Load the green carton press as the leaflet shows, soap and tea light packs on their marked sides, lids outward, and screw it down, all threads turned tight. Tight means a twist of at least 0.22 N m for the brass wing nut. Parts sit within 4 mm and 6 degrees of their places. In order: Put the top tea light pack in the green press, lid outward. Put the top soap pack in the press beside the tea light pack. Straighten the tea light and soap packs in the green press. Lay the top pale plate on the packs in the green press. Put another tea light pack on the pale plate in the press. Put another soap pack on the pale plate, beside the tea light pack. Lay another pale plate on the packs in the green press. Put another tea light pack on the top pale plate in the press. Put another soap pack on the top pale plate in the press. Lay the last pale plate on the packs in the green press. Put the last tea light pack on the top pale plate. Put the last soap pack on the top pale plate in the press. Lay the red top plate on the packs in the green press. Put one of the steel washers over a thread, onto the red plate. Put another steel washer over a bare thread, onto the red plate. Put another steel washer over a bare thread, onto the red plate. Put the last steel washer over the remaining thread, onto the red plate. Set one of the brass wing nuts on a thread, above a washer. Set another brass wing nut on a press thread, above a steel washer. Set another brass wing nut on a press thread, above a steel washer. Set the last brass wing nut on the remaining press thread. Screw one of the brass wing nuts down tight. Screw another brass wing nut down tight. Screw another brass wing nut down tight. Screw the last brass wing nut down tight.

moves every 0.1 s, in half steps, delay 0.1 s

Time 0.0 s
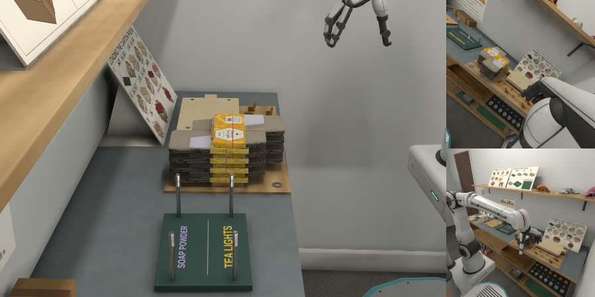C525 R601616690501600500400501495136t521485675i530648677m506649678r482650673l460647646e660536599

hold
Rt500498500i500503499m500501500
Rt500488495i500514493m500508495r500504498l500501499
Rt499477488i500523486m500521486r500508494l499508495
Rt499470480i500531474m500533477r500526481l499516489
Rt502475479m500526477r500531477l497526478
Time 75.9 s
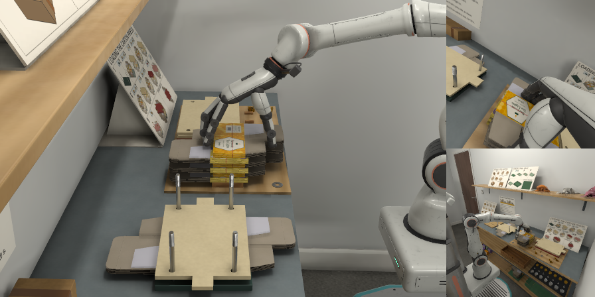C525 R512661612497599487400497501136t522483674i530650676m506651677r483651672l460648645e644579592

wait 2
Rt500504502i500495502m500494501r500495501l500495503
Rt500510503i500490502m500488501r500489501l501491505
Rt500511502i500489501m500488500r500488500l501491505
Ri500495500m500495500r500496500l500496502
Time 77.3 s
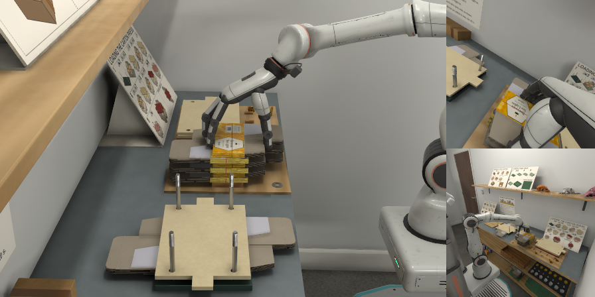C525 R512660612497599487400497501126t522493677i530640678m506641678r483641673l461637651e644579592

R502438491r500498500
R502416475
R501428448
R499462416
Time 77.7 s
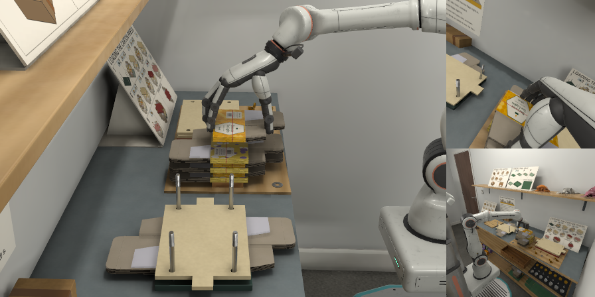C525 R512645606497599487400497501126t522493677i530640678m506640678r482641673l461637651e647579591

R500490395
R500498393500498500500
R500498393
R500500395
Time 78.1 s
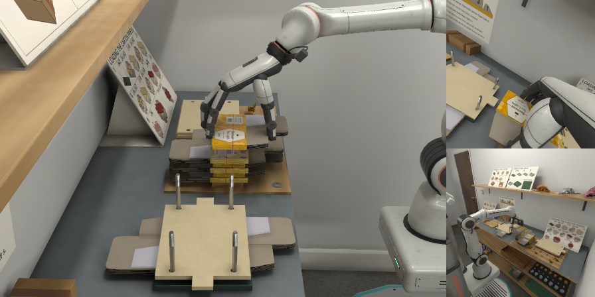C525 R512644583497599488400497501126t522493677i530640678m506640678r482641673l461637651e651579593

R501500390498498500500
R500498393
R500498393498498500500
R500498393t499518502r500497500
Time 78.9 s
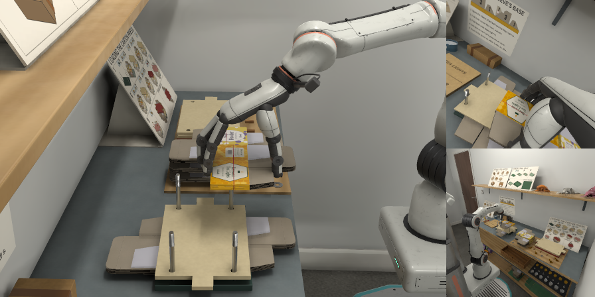C525 R511644534497599488400497500126t522493677i530640678m506640678r482640673l461637651e640579592

R500502409498498500500
R501508432
R502508460
R501502487
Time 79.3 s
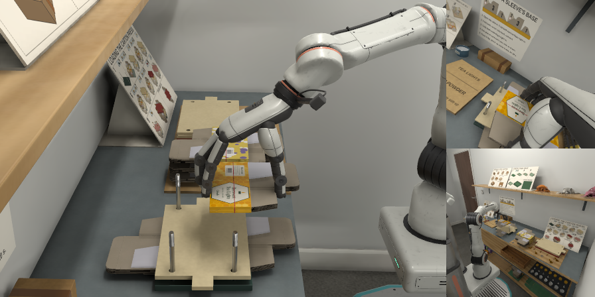C525 R511646518497599489400497499126t522493677i530640678m506640678r482640673l461637651e633579588

hold
hold
hold
hold
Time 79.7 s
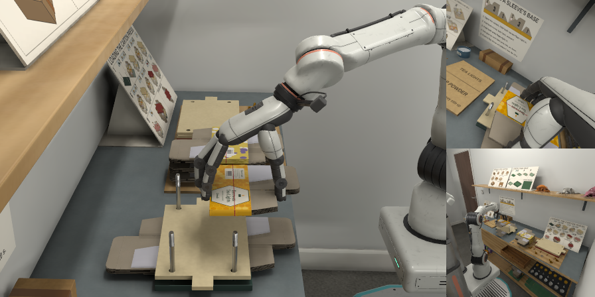C525 R511646518497599488400497499126t522493677i530640678m506640678r482640673l461637651e633579588

hold
R501498506r500496501
hold
R501496504
hold
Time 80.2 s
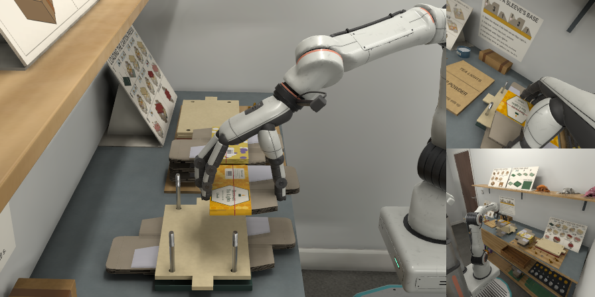C525 R511646519497599488400497499126t522493677i530640678m506640678r482640673l461637651e634579588

hold
R502526500500498502500
R502556500
R502578500500500502500
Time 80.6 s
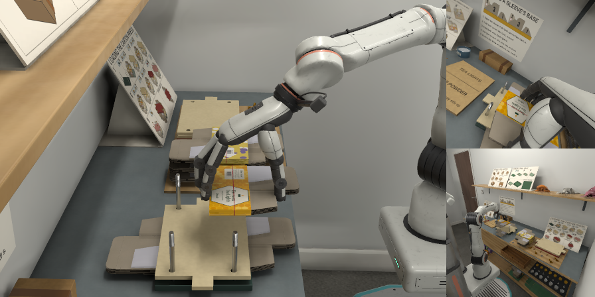C525 R511650518497599488400497498126t522493677i530640678m506640678r482640673l461637651e633579588

R500580500
R500578502500500502500
R501564504
R502544501
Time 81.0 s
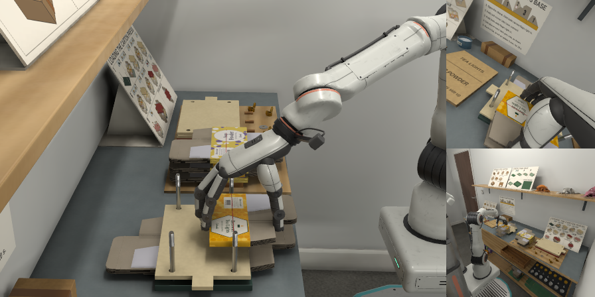C525 R511667518496599488400496498126t522493677i530640678m506640678r482640673l461637651e631580586

R502528501
R500512502
hold
hold
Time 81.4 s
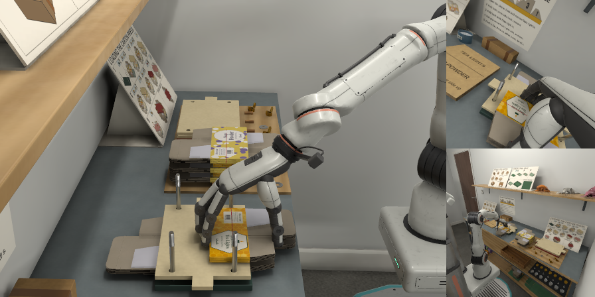C525 R511673518496599488400495498126t522493677i530640678m506640678r482640673l461637651e630580585

R503498503t499514502i499492501m500496500r500498500
Rt500505501i500497501m500499500r500499500
Rt500499500i500501500m500501500r500501500
Rt500499500i500501500m500501500r500501500l500501499
Rt500499500i500502500m500502500r500502500l500502499
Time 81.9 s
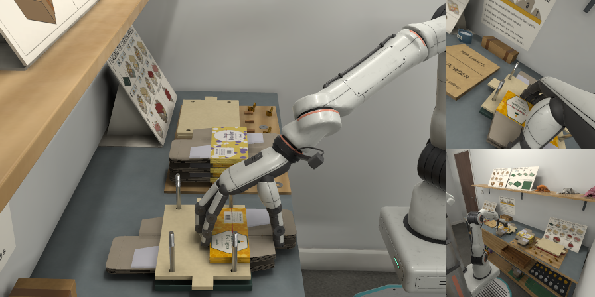C525 R511673518496599488400495498130t522490676i530641678m506641678r482641673l461636651e630580586

Rt500499500i500499501m500503500r500503500l500504498
Rt500496499i500505499m500506500r500507500l499509496
Rt500495499i500505499l499509496
Ri500505499m500504500r500504500l499509496
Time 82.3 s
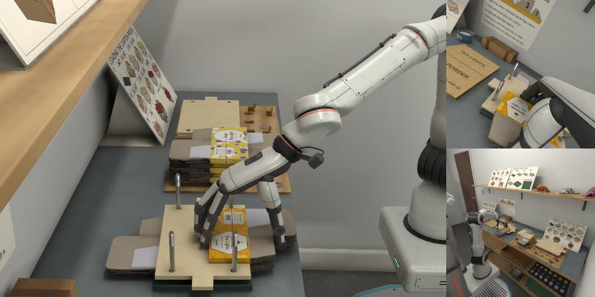C525 R511673518496599488400495498136t522486676i530646678m506647678r482648673l461642649e630580586

hold
R500496502
R500480502
R500460502i500502499
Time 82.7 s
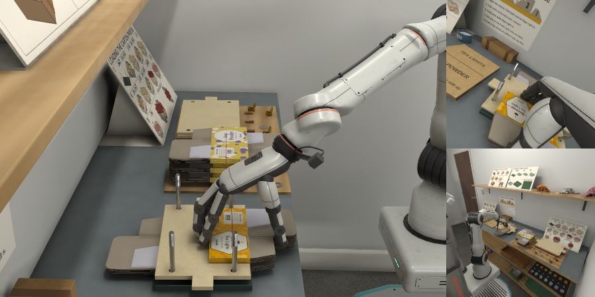C525 R511672518496599488400495498136t522484675i530646678m505649678r482649673l460646647e630580586

R502438501
R502424501
R502420501
R500422502
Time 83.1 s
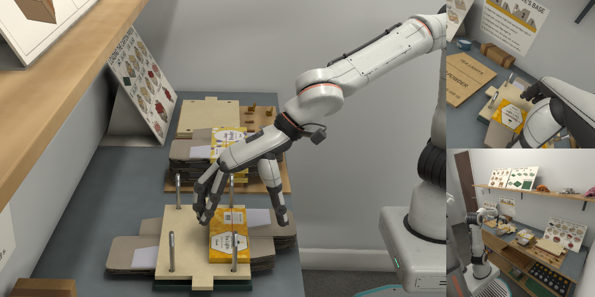C525 R511656518495599488400495498136t522484675i529643679m506649678r482649673l460646647e633579588

R500440502
R500458502
R502478501
hold
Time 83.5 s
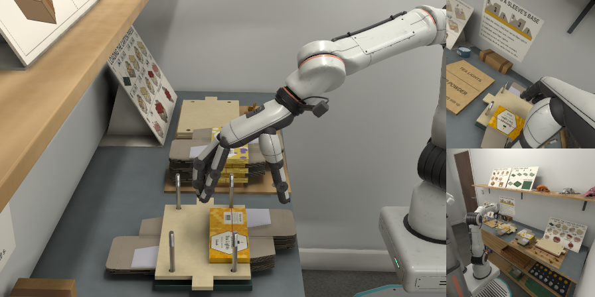C525 R511647518495599488400495498136t522484675i529643679m506649678r482649673l460646647e634579588

hold
hold
hold
R497498528t500497499i500508497m500503499r500503498l500504498
R494498557t500492495i500513494m500509495r500509495l500509494
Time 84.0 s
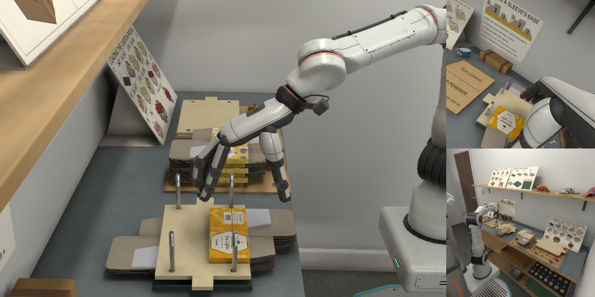C525 R511647520496599489400495498136t522484675i529643679m506649678r482650673l460647646e635579589

R494498582i500514494l500506496
R492498597i501512495m500505497l500505497
R491498603500502498500t501499499
R492498605501502498500t501500500i501509495
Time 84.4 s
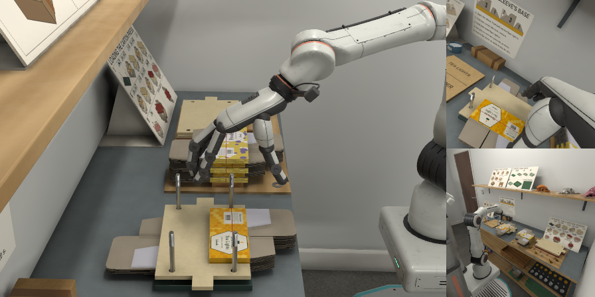C525 R509647540496599487400496498136t522477672i530651676m505657673r482658668l460654641e641579593

R492498605t499499499i500509495
R491498603502502500500t499499499
R490498606
R489498602
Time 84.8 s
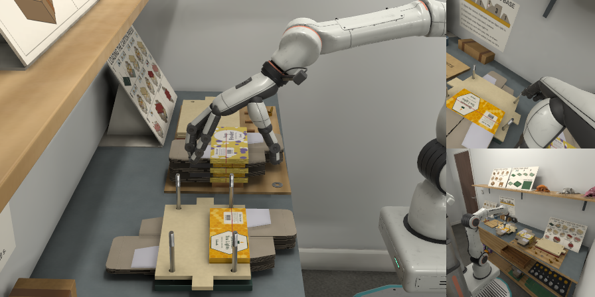C525 R507647563497599488400497499136t521476671i529655674m505657673r482658668l461653642e644579593

R491500601503502497500
R492500605
R490498606
R489498604
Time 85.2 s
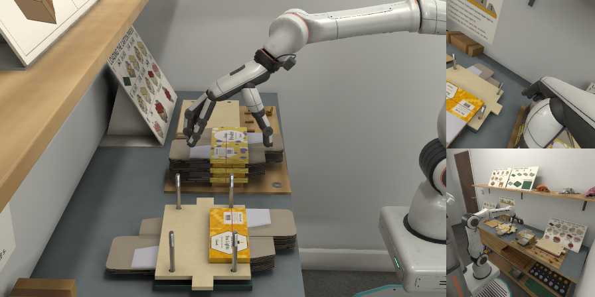C525 R505647583498599488400498499136t522476671i529655674m505657673r482658668l461653642e643579593

R489500604502502500500
R491500601
R491498601502502500500
R491500603
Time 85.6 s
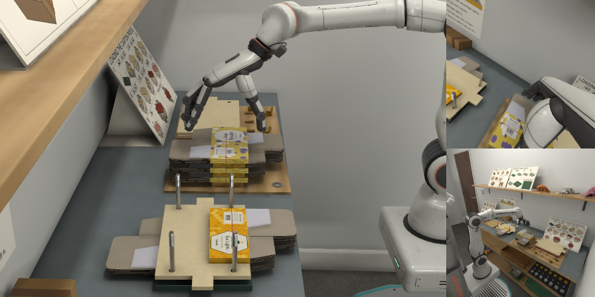C525 R502647606498599488400498500136t522476671i529655674m505657673r482658668l461653642e638579594

R491510601504502499500
R493520593
R494528567502502500500
R496530542
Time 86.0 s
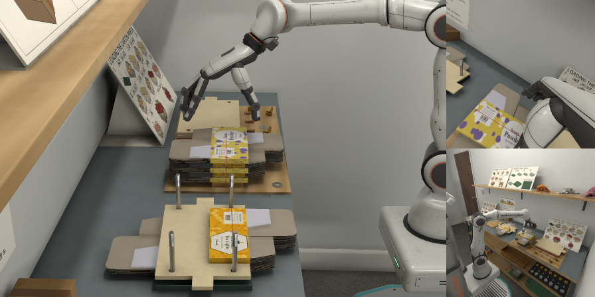C525 R500650627499599489400499500136t522476671i529655674m505657673r482658668l461653642e630579598

R499520519
hold
hold
hold
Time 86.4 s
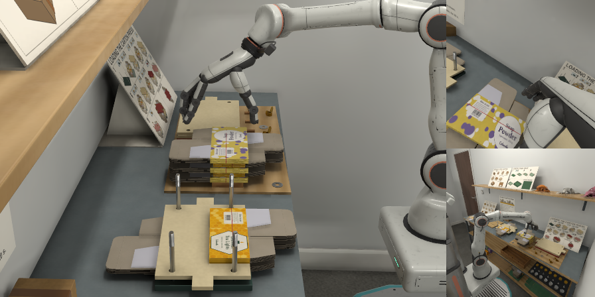C525 R500654631499599489400499501136t522476671i529655674m505657673r482658668l461653642e627580600

hold
hold
R501498498
hold
R501498498
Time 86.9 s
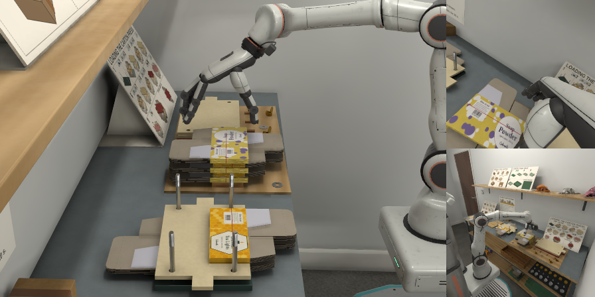C525 R500654631499599490400499501136t522476671i529655674m505657673r482658668l461653642e628580599

hold
hold
hold
R502524500
R502548501
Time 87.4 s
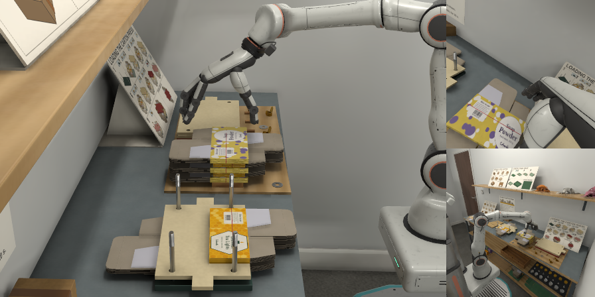C525 R500655630499599490400499501136t522476671i529655674m505657673r482658668l461653642e627580600

R502554501
R502542500
R502524500
hold
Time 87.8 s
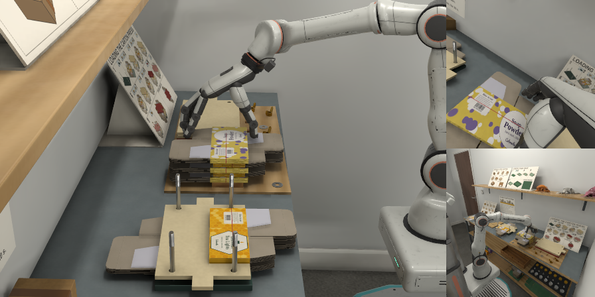C525 R500665630499599489400499501136t522476671i529655674m505657673r482658668l461653642e626580600

hold
hold
Rt500503502i500492503m500497502r500497502l500492505
Rt500508505i500489504m500491505r500492505l500491506
Rt500512505i501494502m500487504r500488504
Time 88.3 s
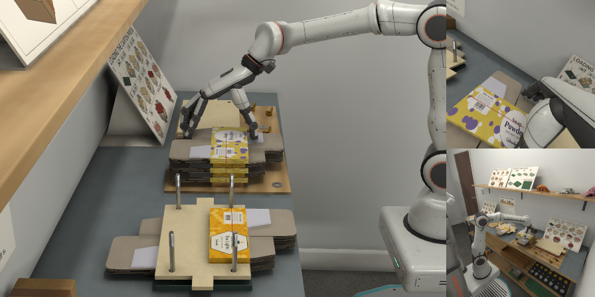C525 R500665631499599490400499501136t521477672i529649677m505656675r482656669l461648645e626580600

Rt500501500i501502499m500488502r500487502l500496502
Rt500509502i500497501m500502499r500494500l500499501
R502502500500500500500t500516504i500492502m500504499
Rt500522505i499490503m500501500
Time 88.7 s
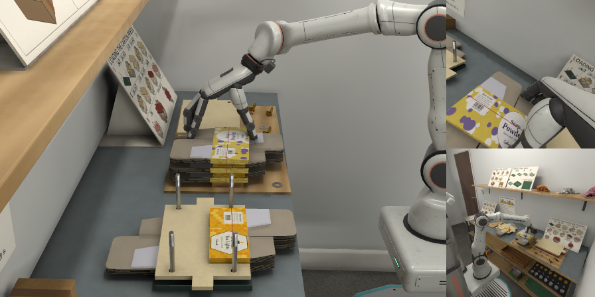C525 R500665631499599490400499501136t522479673i530645678m506645678r482643672l461643648e626580600

Rr500498501
R500496500t500520505i499486503m500496501r500494501l499500500
R500476500t500518505i500484504
R501450498
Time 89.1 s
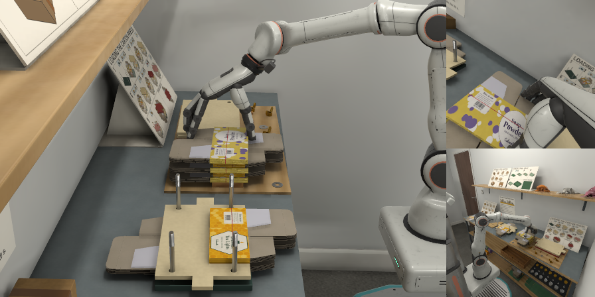C525 R500664631500599490400500501136t521483674i529646678m505646678r482644672l461640650e626580600

R500420494t501520505i500487503r501495501
R498410484
R486426454
R478456421
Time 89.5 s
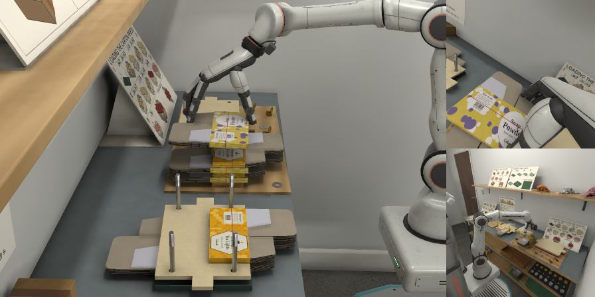C525 R499648628499599490400499502136t522482675i530645678m505646678r482643672l461639650e629580598

R471482402
R470494398498498500500
R470498398
R471498400
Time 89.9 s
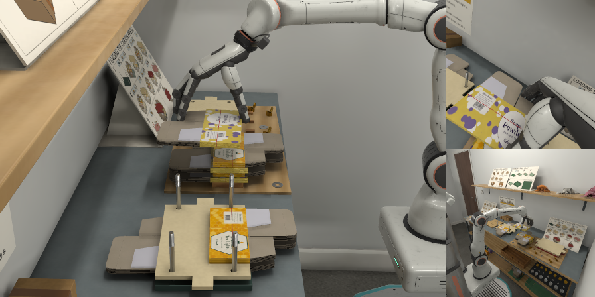C525 R493645609500600490400500501136t522482675i530645678m506646678r483643672l461639650e628580596

R473498402498498500500t499519504i499487503r500495501
R473498402
R471498400
R471498400
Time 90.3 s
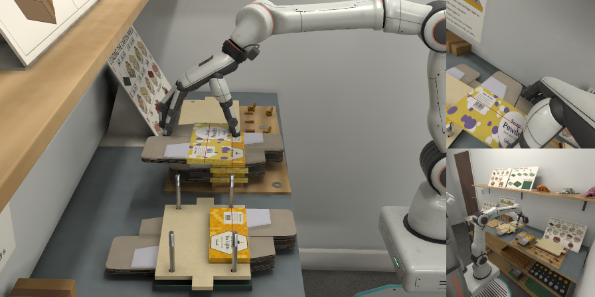C525 R487645587500600490400500500136t522482674i530645678m505646678r482643672l461639650e623580594

R471498400499498502500
R472496400
R473496402
R471496402
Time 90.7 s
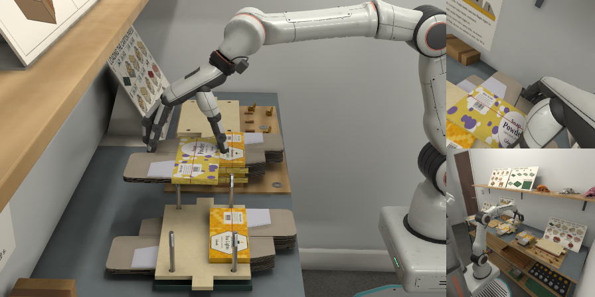C525 R480645565500600490400500500136t522482674i529645678m505646678r482643672l461639650e616582590

R471498402498498500500
R474500406
R480504429
R487506450
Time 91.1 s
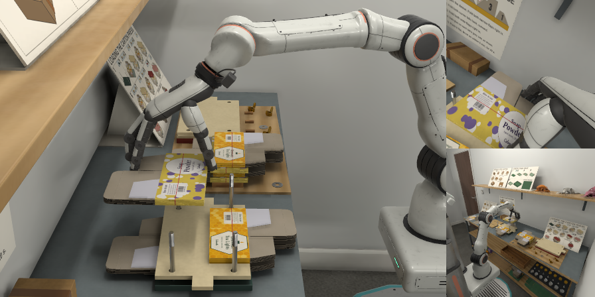C525 R473645541501600491400501499136t522482674i529645678m505646678r482643672l461639650e604588582

R494504477
hold
hold
hold
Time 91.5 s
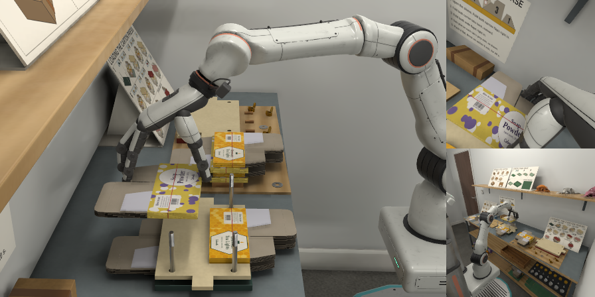C525 R471646536500600490400500499136t522482674i529645678m505646678r482643672l461639650e603589580

hold
R501496504498500500500
Rt499518504i499486503m501499500r500494501
hold
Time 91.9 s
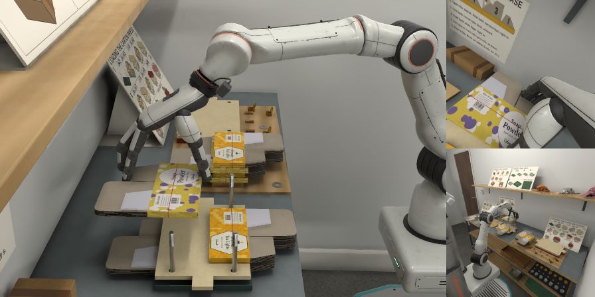C525 R471646536500599489400500499136t522482674i529645678m505646678r482643672l461639650e603588581

hold
R497518505500492502500
R492540508500486502500
R488560509498484500500
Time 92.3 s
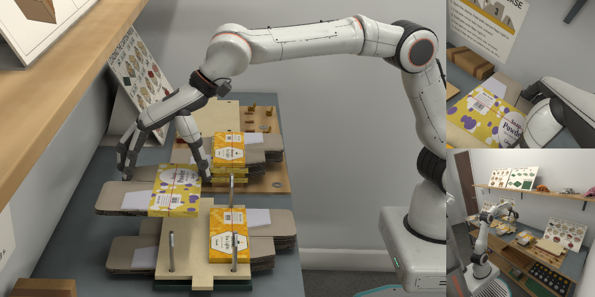C525 R470649537500600490400499495136t521482674i529644678m506645678r482642672l460639650e602589581

R490566509498484500500
R494568508499490502500
R499566502
R502554501
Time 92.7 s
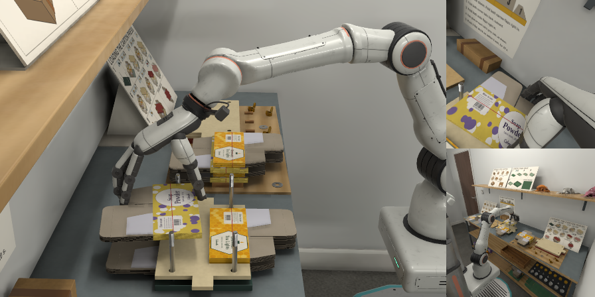C525 R468664538500599490401499485136t521482674i529644678m506645678r482642672l460639650e600590582

R502540501
R502526501
R502518501
R500508502
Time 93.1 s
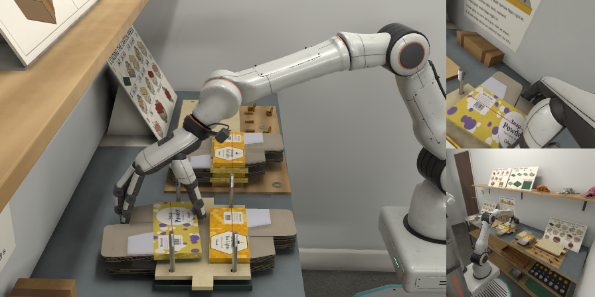C525 R468672538500599489401499485136t521482674i529644678m506645678r482642672l460639650e599590582

hold
Rt500518505r501496501l500502499
hold
R502498501500500500500t500513503i500491502r501497501
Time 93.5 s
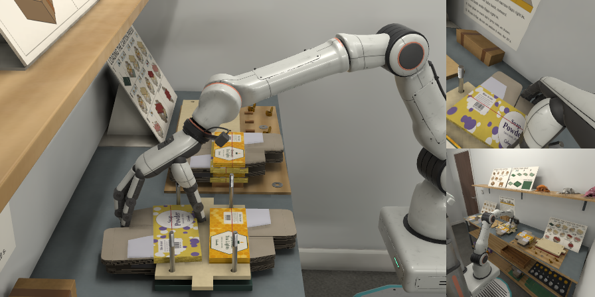C525 R468674538500599489401498485136t521481674i529644678m506645678r482642672l461640650e599591581

Rt500505501i500497501r500499500l499500500
R498498500t500499500i500501500m500501500r499500500l500499500
Rt500499500i500501500m500502500r500501500l500501500
R499496502t500499500i500501500m500503500r500502500l500504498
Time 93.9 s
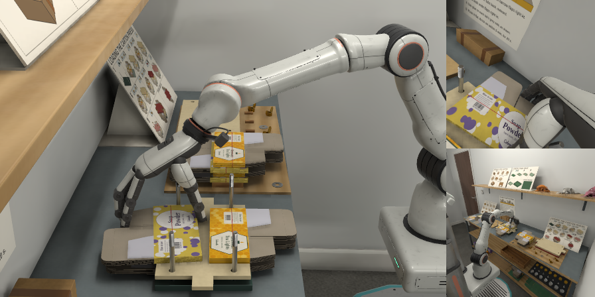C525 R468674538500599490401499485136t521480673i529646678m506645678r482643672l461638651e598591581

Rt500499500i500502500m500503500r500503500l499506497
R500498502500500498500t500497498i500504498m500505498r500507500l500506497
R498492500502498491500t500499499i500505498r500508499l500509495
R498486500502498485500t500501500
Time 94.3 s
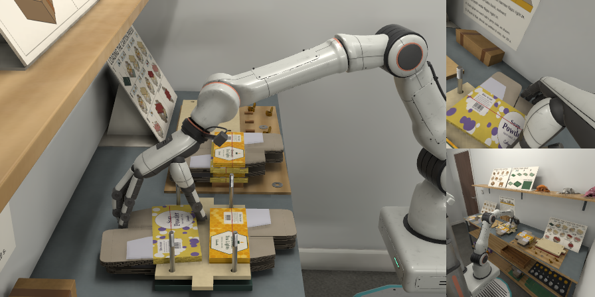C525 R468674538502599490401500485136t521476672i529649676m506650677r482649672l460645647e596592581

R500486502500498485500t500503501
R507490502501500489500m499500500
R513494503t500502501
R519496501t500503501
